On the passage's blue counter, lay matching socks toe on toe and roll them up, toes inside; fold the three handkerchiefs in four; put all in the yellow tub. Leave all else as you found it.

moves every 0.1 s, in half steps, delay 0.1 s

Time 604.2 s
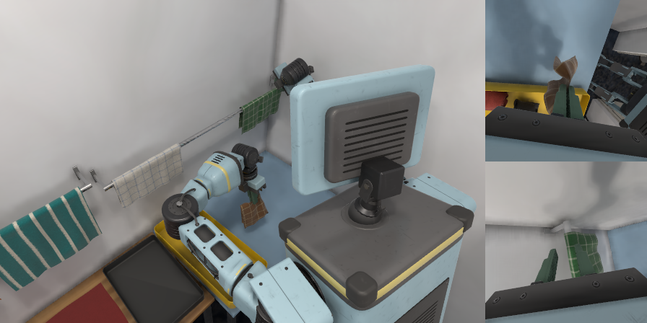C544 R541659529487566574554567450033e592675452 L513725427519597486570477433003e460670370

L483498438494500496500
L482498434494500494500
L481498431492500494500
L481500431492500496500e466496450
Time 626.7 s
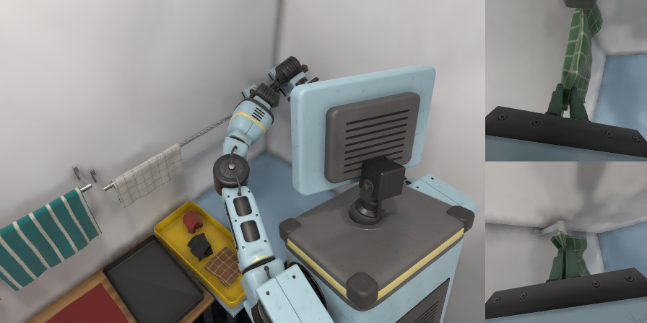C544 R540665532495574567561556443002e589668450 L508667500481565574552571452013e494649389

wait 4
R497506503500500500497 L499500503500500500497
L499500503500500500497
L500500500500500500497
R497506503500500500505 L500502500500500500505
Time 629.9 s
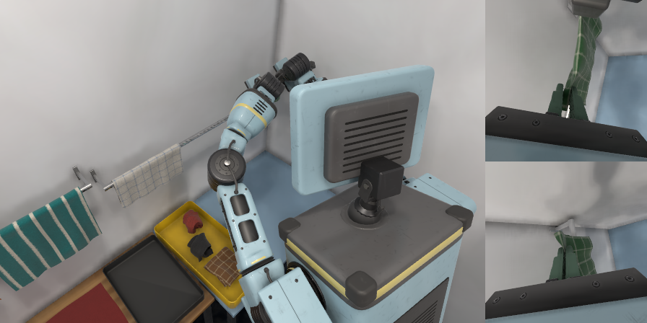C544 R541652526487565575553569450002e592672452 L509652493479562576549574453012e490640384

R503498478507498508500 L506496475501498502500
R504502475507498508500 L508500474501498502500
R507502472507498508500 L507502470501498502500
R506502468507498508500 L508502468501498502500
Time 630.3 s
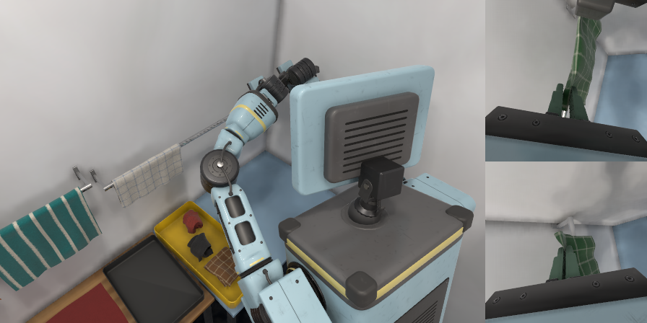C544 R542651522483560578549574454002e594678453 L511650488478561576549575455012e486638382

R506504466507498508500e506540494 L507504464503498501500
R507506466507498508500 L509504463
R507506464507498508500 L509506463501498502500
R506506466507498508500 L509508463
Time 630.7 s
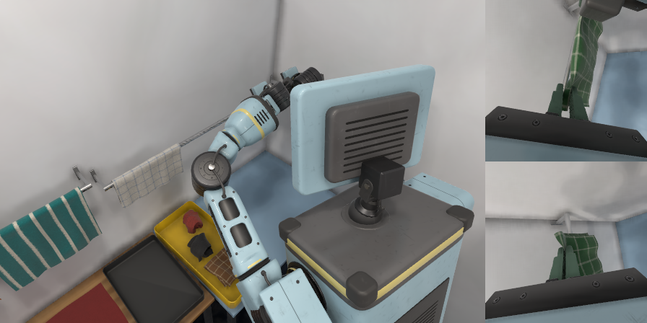C544 R543652514477554581545580460002e596686452 L513651480476559577548576457012e481637379

R506504468506498506500 L509506463501496502500
R506506468504498505500 L507504464e487488487
R504506469503496503500 L508506468500496500500e489488487
R502506474503496503500 L507508472
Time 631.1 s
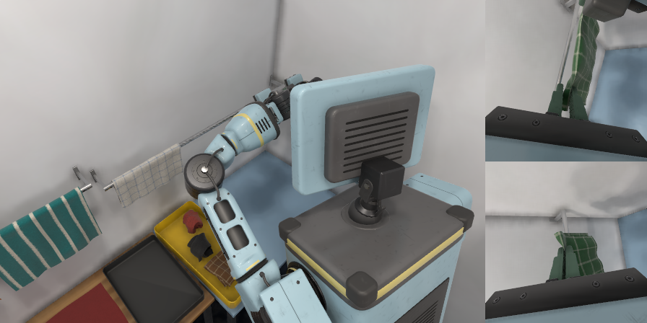C544 R545653507474549583541584464002e598693451 L515652473474559577548577458012e478636376

R501504485 L503504484
L500502494
hold
hold
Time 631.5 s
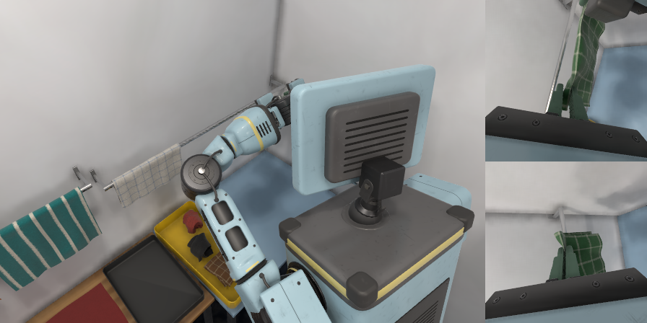C544 R545654503471547584540585466002e598695450 L516653468473559576549577459012e476635374

hold
hold
hold
L502500499
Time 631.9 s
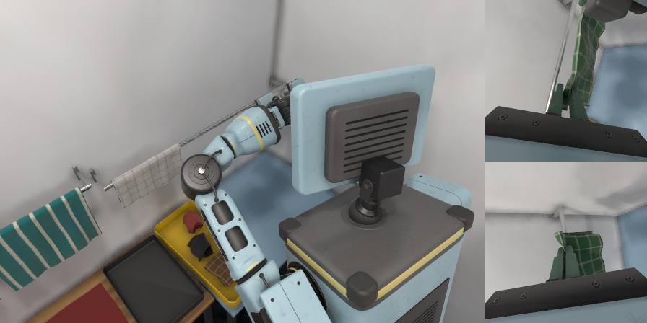C544 R545654503472547584541585466002e598695450 L516653468473559576549577458012e476635374

hold
hold
hold
hold
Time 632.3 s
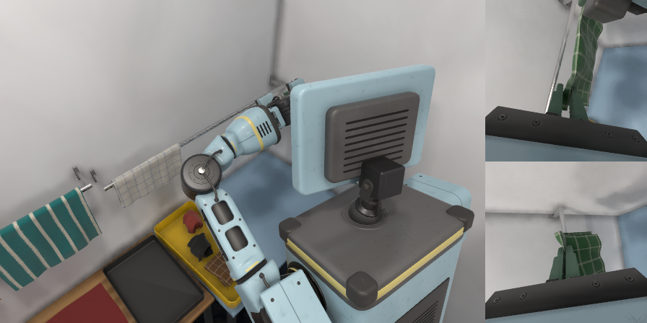C544 R545654503472547584541585466002e598695450 L516653468473559576549577458012e476635374

hold
hold
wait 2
Re508494506
Re529484518
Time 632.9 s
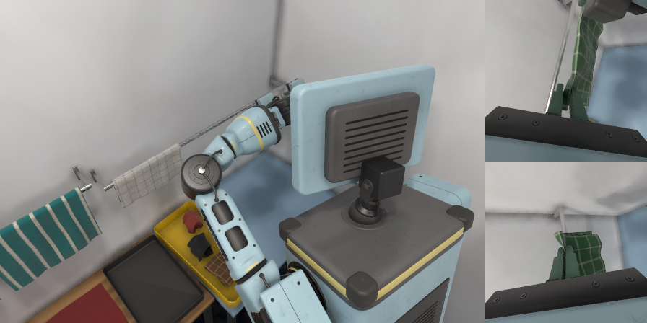C544 R545654503472547584541585466002e598695450 L516653468473559576549577458012e476635374

R501500502e544472525
Re549468526
Re548464522
R500504500e547464520 L500500500500498500500
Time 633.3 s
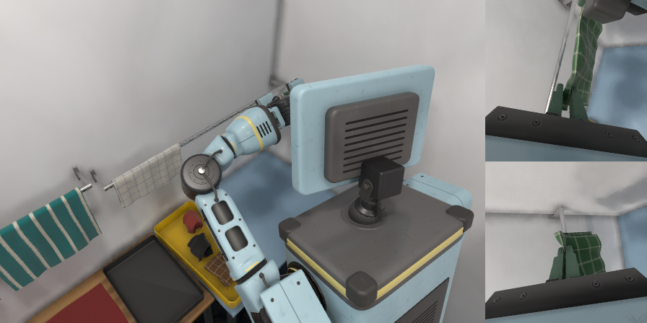C544 R545654503472547584540585466002e606690455 L516653468473559576549577458012e476635374

R500508494497496499500e539476514 L503504490500496500500
R499516485497492497500e525494506 L506514479497492499500
R494522483497486497500e520508502 L507522470497486497500
R489530485496482495500 L510532467496482495500
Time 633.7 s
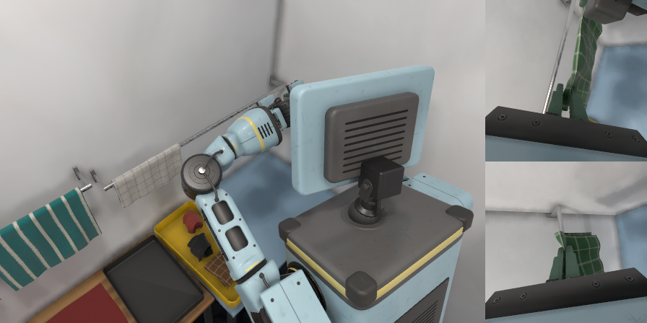C544 R545655502470548582542584466002e614685458 L517654466471559575551576460012e476635374

R485542488494478494500 L514544468496478493500
R483546489493476492500 L517546469495476491500
R484554491494472489500 L519552468494472489500
R483560493494470487500 L524558471492470488500
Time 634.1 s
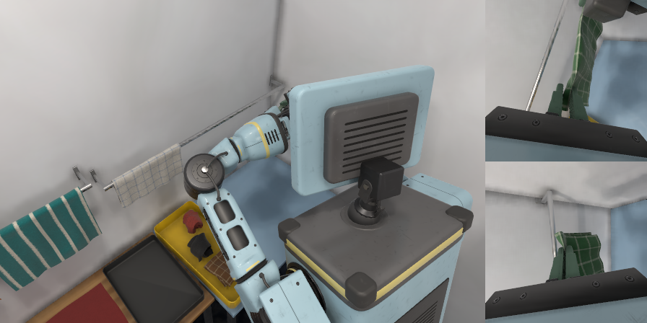C544 R541663498460553575551581471002e617690457 L519662459463563568560572466012e478636376

R512490511499508504500 L501486515501508504507
hold
R520474514502518506500
R520474514
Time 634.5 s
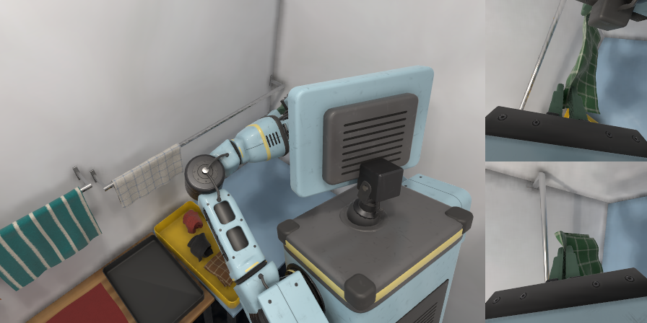C544 R538668496455555570557578475002e619692457 L519663458462564567562571467011e479637377

R509484508501506504500 L504498505
R503504508500502500500
hold
R504502505
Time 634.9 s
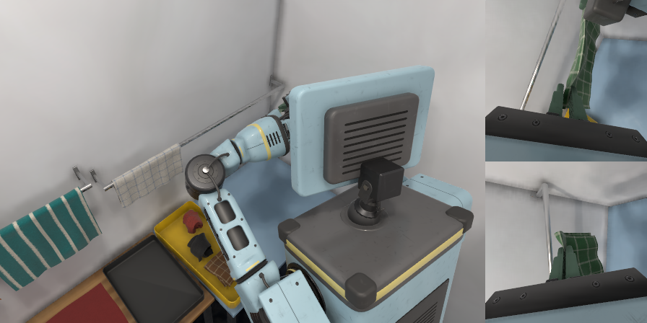C544 R540665497459554574553580472002e618690457 L520663458462563568562572467011e479637377

R502502506
Re490510497
Re485516492
hold
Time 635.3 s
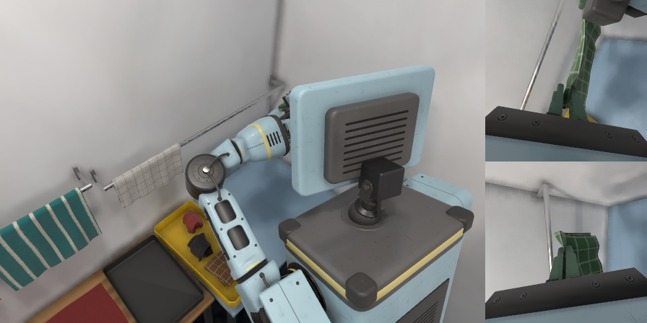C544 R540665498459553574553580471002e617691457 L520663458462563568562572467011e479637377

hold
hold
hold
hold
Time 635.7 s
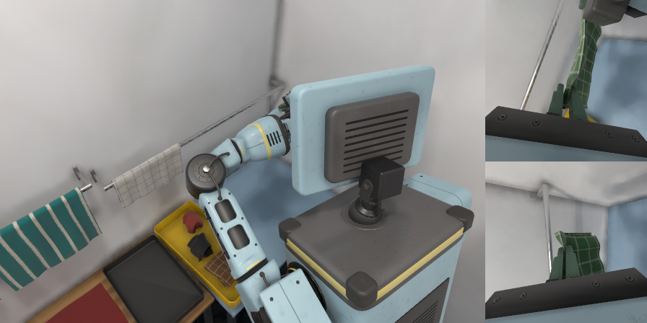C544 R540665498459554574553580471002e615692456 L520663458462563568562572467011e479637377

hold
hold
hold
hold
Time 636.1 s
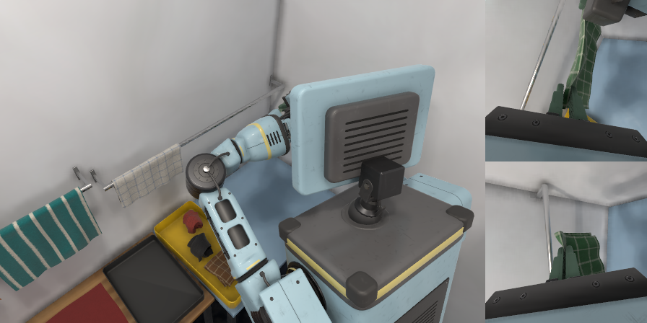C544 R541665498459554574553580471002e615692456 L520663459462563567562572467011e479637377

hold
hold
hold
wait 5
Re488510496
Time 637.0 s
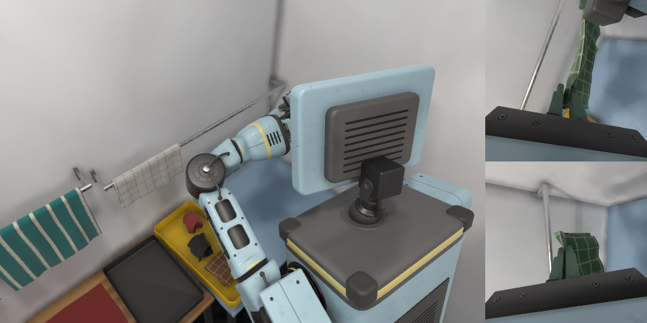C544 R541665498459554574553580471002e615692456 L520663459462563568561572467011e479637377

Re470526487
R497500499e457534479
Re454534476
Re453532474
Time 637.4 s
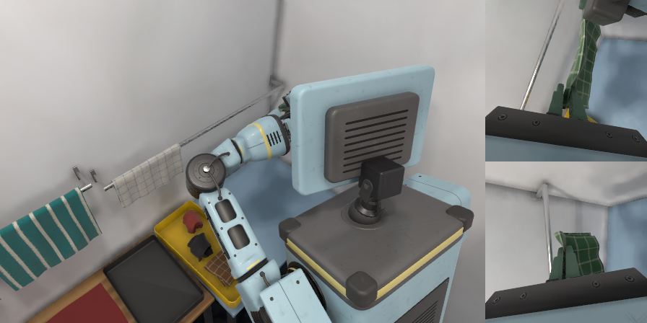C544 R541665498459554574553580471002e610697454 L520663459462563567561572467011e479637377

Re463524479
hold
hold
hold
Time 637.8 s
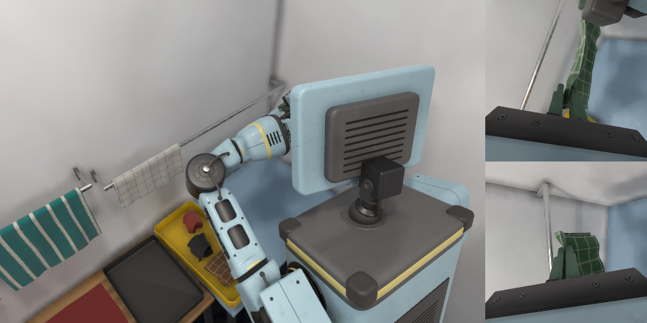C544 R540665498459554574553580471002e603701450 L520663459462563567562572467011e479637377

R494524494 L494526494497500499500
R487548487499498498500 L485550486497498497500
R482562485499498496500 L482562485496498495500
R482556485499498496500 L484558484496498493500
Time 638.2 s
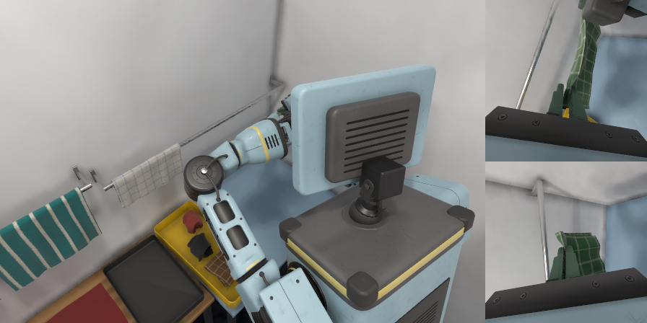C544 R540669497459554574553580471002e604705448 L519667458463564567562571466011e476640377

R485556486497498497500 L486558484495498491500
R485556488497498497500 L487556486495498491500
R485554488499496496500 L487556487495498491500e478526493
R488552489499496496500 L487554487495498491500
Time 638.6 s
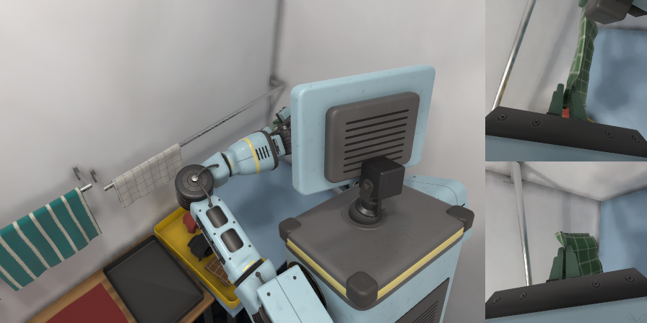C544 R536682494460557572556577470002e605712445 L515681454466569564567566465011e471647376

R488552489498498494500e502528482 L489552487495498491500
R489550491496498495500e501524483 L492552488495496491500
R489550491496496495500e505522484 L492550490494496489500
R492546494498496494500 L495548491494496489500
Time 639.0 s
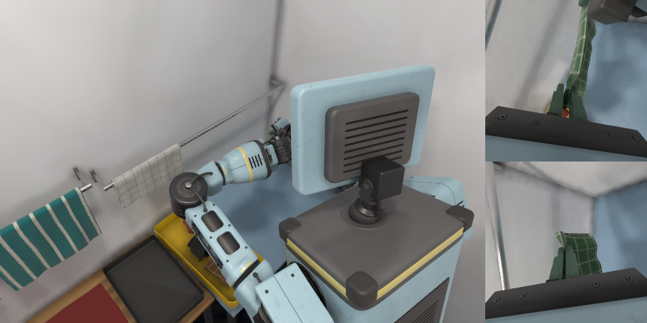C544 R533694492460559570559575470002e606717442 L513693451469573561572560464011e467653374

R492546496498496494500 L496546493494496489500
R492546496496496495500 L496546495494496489500
R495544497496496495500 L499544496494498487500
R496542499497496492500 L501542496496498487500
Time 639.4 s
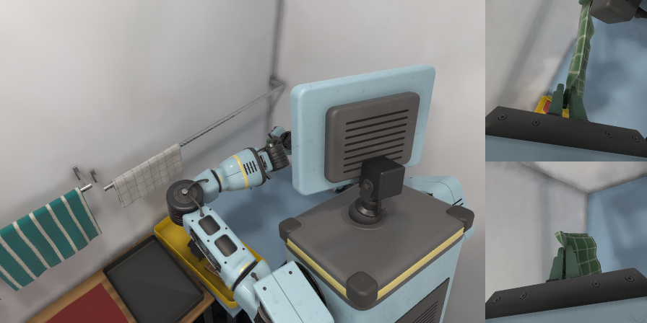C544 R531703491461562568563572471002e608721439 L512702450473578557577553464011e464659373

R496540499497496492500 L503540497496494487500
R496538501497494492500 L506538498493492485500
R495540504497490492500 L509538497492490484500
R493540504497486492500 L511538496494488483507e503522503
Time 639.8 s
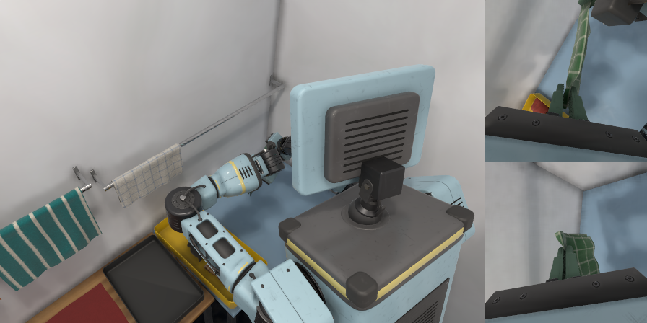C544 R530711491462565566567568471002e610723438 L512711449479582553583544465011e463666373

R491538503495484491500 L516536497494484483500
R489534504497482491500 L518536496494482481500
R489534506496480489500 L520536495495480479500
R489534506496478489500 L520534495495480479500
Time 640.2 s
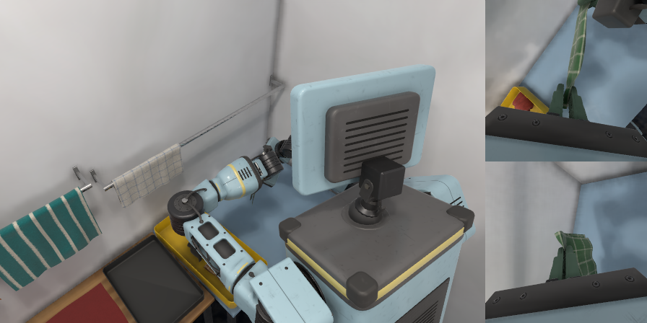C544 R528721492459570559575562478002e612724438 L516720448486587546592529473011e464671374

R489532504499478490500 L522532497495478479500
R488532502499478490500 L523530499497478478500
R488530502498476488500 L525530498499476477500
R486528503498476488500 L525528500499476479500
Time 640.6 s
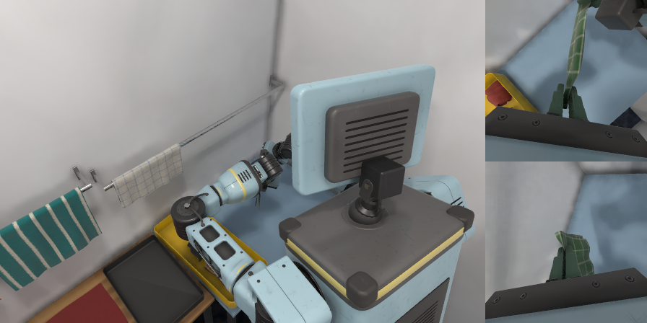C544 R526728493456574551583555490002e613723439 L520727448493591542598513488011e466678375

R488526502501476489500 L525526500500478481500
R489522499501478489500 L523524501501480483500
R496514499 L513516502501488489500
R498504501499496498500 L504506501501496496507
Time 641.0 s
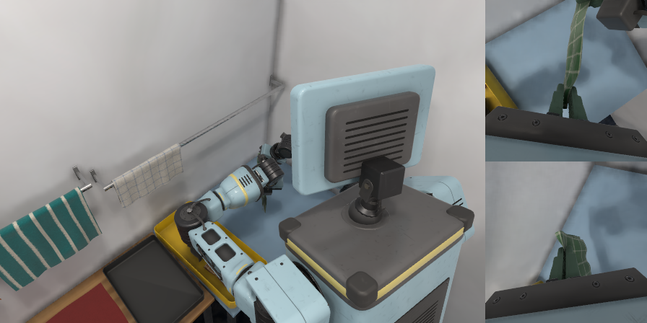C544 R523733493455578543588548505002e613720441 L525733448499591541600498505010e468685375

hold
R500500500
hold
hold
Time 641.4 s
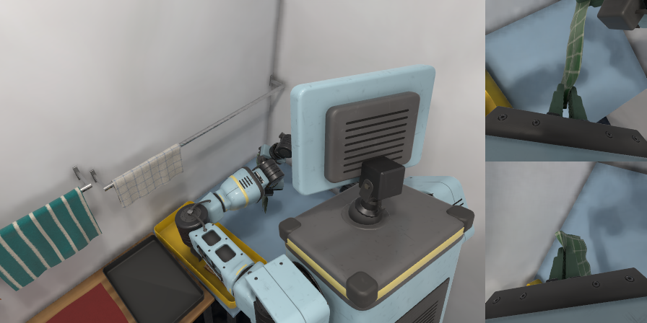C544 R523734493455579542588547506002e613720441 L526733448501591541600496507010e468686375

hold
hold
hold
hold
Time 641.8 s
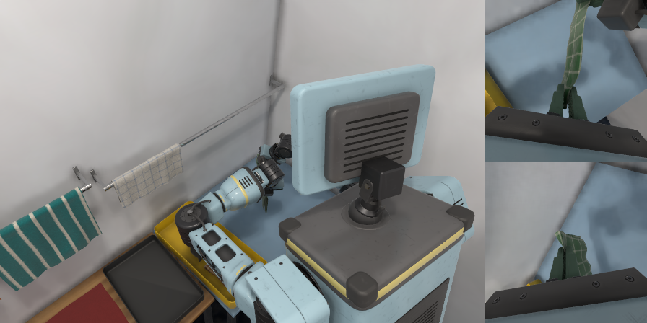C544 R523734493455579542588547506002e613720441 L526733448501591541600496507010e468686375

hold
hold
hold
R503502503501488497500 L521502506500488494500e512500511
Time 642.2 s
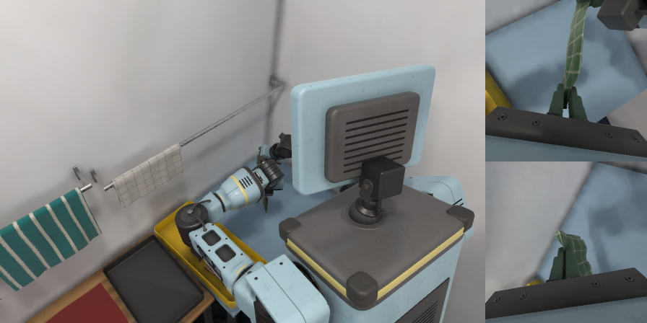C544 R523734493455579542588547506002e613720441 L526733448501591541600497507010e468685375

R506506506502478493500 L541506509502478487500
R508510506500474494500 L548508511503474484500
R505510503500474494500 L544510511503474484500
R504512499502476493500 L541510509503476484500
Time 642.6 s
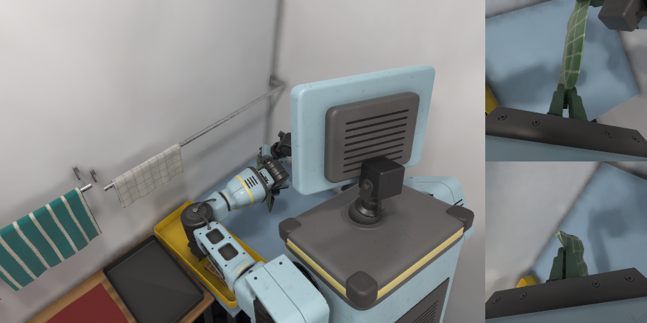C544 R524735494453580537588544518002e615719443 L533734449502591542597489519010e472688378

R501512497502478493500 L537512509506478485500
R501514497502478493500 L532512508506480487507
R501512496503480495500 L530514507504480488500
R500512494503482495500e499502498 L527514506504482488497
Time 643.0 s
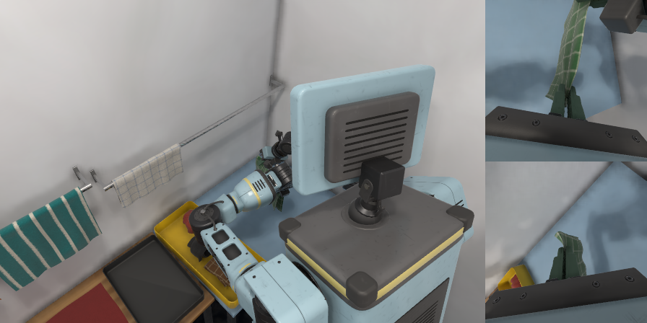C544 R524738494451582530586539533002e616717444 L540737451504589545591478535005e477693380

R500516494501482496500 L525514504505482490500
R497514492501484496500 L518514504506484492500
R499508496 L510510503
hold
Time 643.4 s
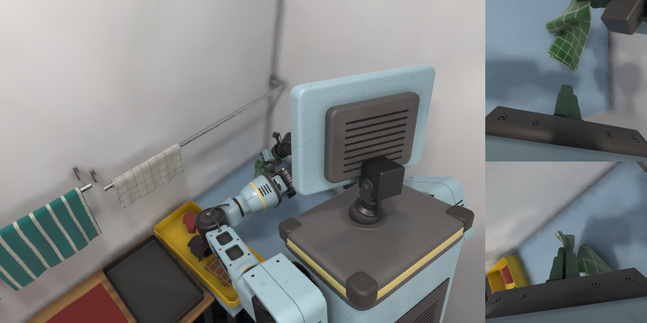C544 R524741492451583524582536545002e616717444 L546740452505587549584470546000e481697380

hold
hold
hold
hold
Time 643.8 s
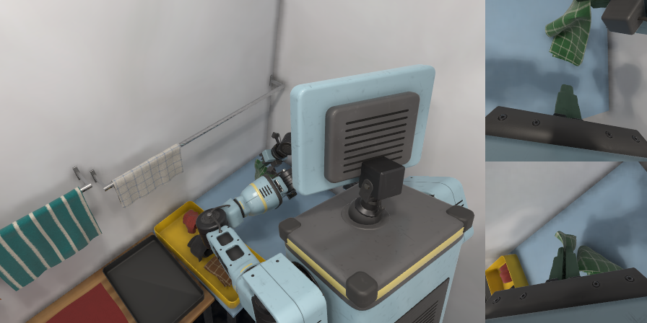C544 R524741492451584524582535545002e616717444 L546740453505587549583469546000e481698380

hold
hold
hold
hold
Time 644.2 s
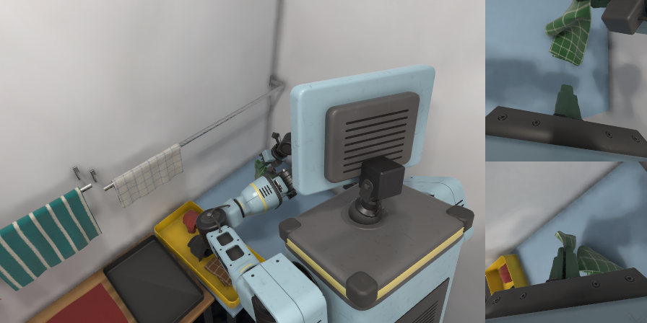C544 R524741492451584524582535545002e616717444 L546740452505587549583469546000e481698380

hold
hold
hold
hold
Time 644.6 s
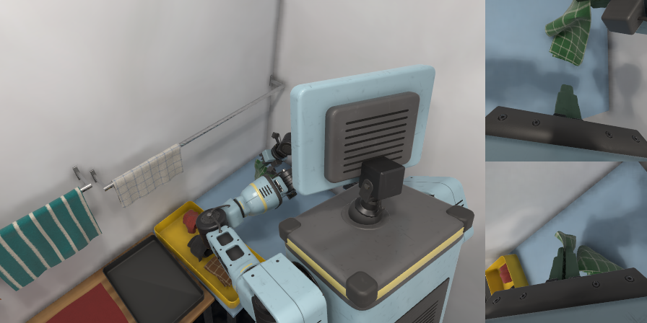C544 R524741492451584524582535545002e616717444 L546740453505587549583469546000e481698380

hold
R500484494500500500506 L494500483496508506506
R497468486501502502500 L488500466491518511507
R496460482 L488500458490522514500
